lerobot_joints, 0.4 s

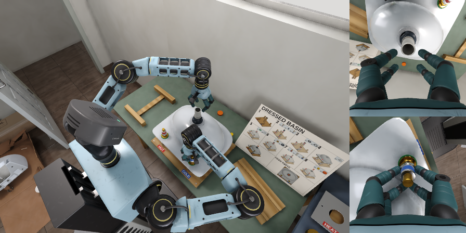R joints 79 40 -84 126 -97 94 115, 350 -93 155, 0 0 -100, -87 50 0, 23, tips 18 -20 130, 19 20 131, -19 7 127, -19 -5 127. L joints 130 1 -124 63 -41 86 150, 515 6 342, 0 0 -100, -22 98 0, 40, tips 19 28 131, 19 -28 131, -19 -29 131, -19 28 131. Torso joints 672. Base. Camera 86 -344 1013, 35 47 -81, 73 -68 -7
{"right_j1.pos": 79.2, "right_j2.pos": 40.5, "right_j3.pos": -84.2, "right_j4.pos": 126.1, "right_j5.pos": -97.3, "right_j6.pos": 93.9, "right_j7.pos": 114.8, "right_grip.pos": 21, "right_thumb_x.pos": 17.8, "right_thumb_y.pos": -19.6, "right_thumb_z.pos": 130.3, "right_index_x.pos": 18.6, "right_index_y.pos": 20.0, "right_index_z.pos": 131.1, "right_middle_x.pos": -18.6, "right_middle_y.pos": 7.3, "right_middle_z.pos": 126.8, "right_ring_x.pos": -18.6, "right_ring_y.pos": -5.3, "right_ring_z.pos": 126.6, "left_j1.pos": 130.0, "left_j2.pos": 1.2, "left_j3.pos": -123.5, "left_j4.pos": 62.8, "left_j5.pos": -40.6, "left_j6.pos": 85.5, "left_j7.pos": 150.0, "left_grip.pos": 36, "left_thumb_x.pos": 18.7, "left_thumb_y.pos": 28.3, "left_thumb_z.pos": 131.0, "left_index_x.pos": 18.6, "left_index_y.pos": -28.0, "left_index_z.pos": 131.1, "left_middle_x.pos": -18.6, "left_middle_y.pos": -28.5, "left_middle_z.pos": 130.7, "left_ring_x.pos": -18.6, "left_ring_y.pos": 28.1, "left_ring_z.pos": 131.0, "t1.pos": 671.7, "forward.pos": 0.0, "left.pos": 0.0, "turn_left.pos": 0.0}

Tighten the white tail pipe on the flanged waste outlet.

{"right_j1.pos": 79.2, "right_j2.pos": 40.5, "right_j3.pos": -84.2, "right_j4.pos": 126.1, "right_j5.pos": -97.3, "right_j6.pos": 93.9, "right_j7.pos": 115.3, "right_grip.pos": 38, "right_thumb_x.pos": 18.3, "right_thumb_y.pos": -29.1, "right_thumb_z.pos": 130.3, "right_index_x.pos": 18.6, "right_index_y.pos": 28.6, "right_index_z.pos": 130.6, "right_middle_x.pos": -18.6, "right_middle_y.pos": 23.9, "right_middle_z.pos": 130.5, "right_ring_x.pos": -18.6, "right_ring_y.pos": -23.7, "right_ring_z.pos": 130.2, "left_j1.pos": 128.9, "left_j2.pos": 2.3, "left_j3.pos": -125.7, "left_j4.pos": 68.4, "left_j5.pos": -41.3, "left_j6.pos": 79.8, "left_j7.pos": 157.2, "left_grip.pos": 36, "left_thumb_x.pos": 18.6, "left_thumb_y.pos": 28.3, "left_thumb_z.pos": 131.0, "left_index_x.pos": 18.6, "left_index_y.pos": -28.1, "left_index_z.pos": 131.0, "left_middle_x.pos": -18.6, "left_middle_y.pos": -28.4, "left_middle_z.pos": 130.6, "left_ring_x.pos": -18.6, "left_ring_y.pos": 28.4, "left_ring_z.pos": 131.1, "t1.pos": 671.6, "forward.pos": 0.0, "left.pos": -0.1, "turn_left.pos": 0.0}
